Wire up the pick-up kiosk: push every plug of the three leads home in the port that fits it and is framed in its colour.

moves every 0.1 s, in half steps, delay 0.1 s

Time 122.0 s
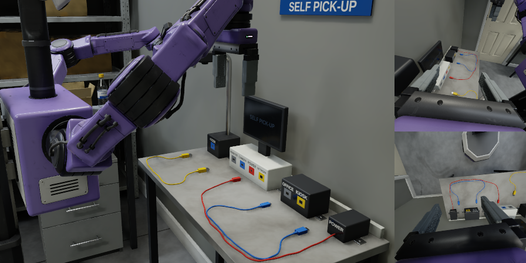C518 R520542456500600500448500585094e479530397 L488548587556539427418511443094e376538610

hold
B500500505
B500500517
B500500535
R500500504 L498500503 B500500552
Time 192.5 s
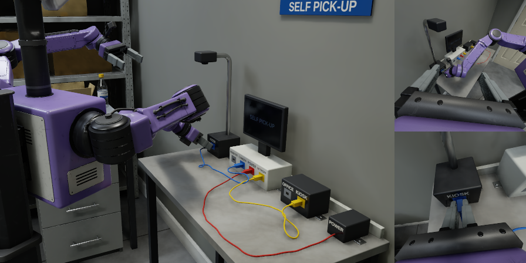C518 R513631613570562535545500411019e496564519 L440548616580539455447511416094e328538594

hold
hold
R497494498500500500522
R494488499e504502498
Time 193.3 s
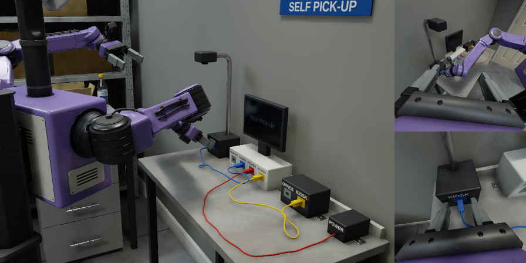C518 R511627612570563535545500411050e497562518 L440548617580539455447511416094e328538594

R445444444494502510500e519446470
R440454434488502523500e528456463
R445468433483502532500
R452476441479502537500
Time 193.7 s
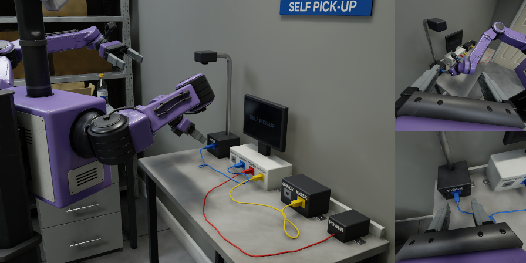C518 R502619603564570532544500410050e501554512 L440548616580539455447511416094e328538594

R467484455483502532500
R478490475488502523500
R491494487
R498498496497500505500
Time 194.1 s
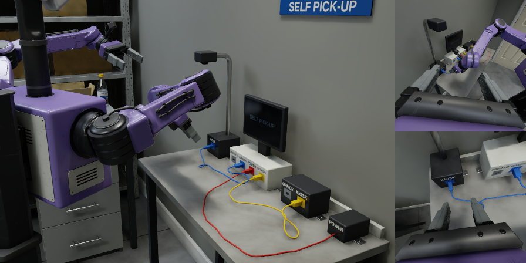C518 R498617597553581526544500410050e503552509 L440548616580539455447511416094e328538594

hold
R500500500
hold
hold
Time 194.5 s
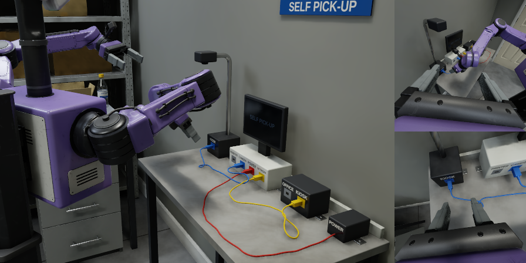C518 R498617597553581526544500410050e503551509 L440548616580539455447511416094e328538594

hold
hold
hold
hold
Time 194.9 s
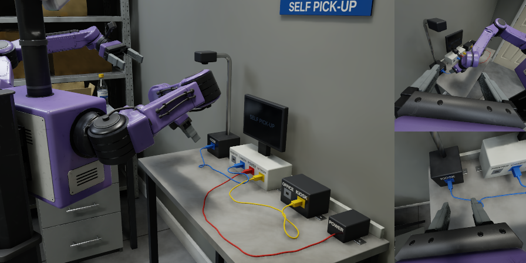C518 R498617597553581526544500410050e503551509 L440548616580539455447511416094e328538594

hold
hold
hold
hold
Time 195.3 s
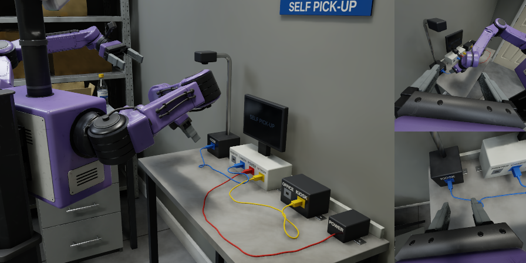C518 R498617597553581526544500410050e503551509 L440548616580539455447511416094e328538594

done
